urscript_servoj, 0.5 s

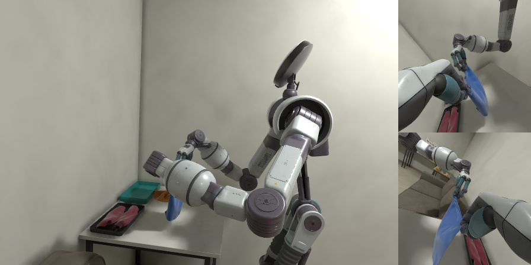R joints 30 13 -14 117 61 -85 -34, 576 11 277, 12 35 -93, 30 88 37, 0, tips 20 49 152, 28 65 155, 6 64 154. L joints 36 54 -25 103 114 -70 -64, 574 226 273, 3 -42 -91, -7 90 -43, 0, tips 18 -55 152, 33 -59 154, 5 -60 155. Torso joints 553. Base. Camera 266 1400 704, 16 -98 -14, -98 -17 6
servoj([0.5247, 0.2208, -0.2434, 2.0365, 1.0600, -1.4783, -0.5876]) # right
rq_move(255) # right
set_thumb([0.020, 0.049, 0.152]) # right
set_index([0.028, 0.065, 0.155]) # right
set_middle([0.006, 0.064, 0.154]) # right
servoj([0.6362, 0.9411, -0.4450, 1.7985, 1.9902, -1.2235, -1.1214]) # left
rq_move(255) # left
set_thumb([0.018, -0.055, 0.152]) # left
set_index([0.033, -0.059, 0.154]) # left
set_middle([0.005, -0.060, 0.155]) # left
set_torso([0.553])
set_base([0.000, 0.000, 0.0000])

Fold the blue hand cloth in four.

servoj([0.5257, 0.2220, -0.2426, 2.0371, 1.0590, -1.4799, -0.5867]) # right
set_thumb([0.024, 0.070, 0.144]) # right
set_index([0.029, 0.049, 0.148]) # right
set_middle([0.006, 0.057, 0.151]) # right
servoj([0.6637, 0.9302, -0.4549, 1.7611, 2.0115, -1.2948, -1.1656]) # left
set_thumb([0.024, -0.074, 0.143]) # left
set_index([0.029, -0.045, 0.148]) # left
set_middle([0.006, -0.053, 0.150]) # left
set_base([0.000, 0.000, 0.0001])
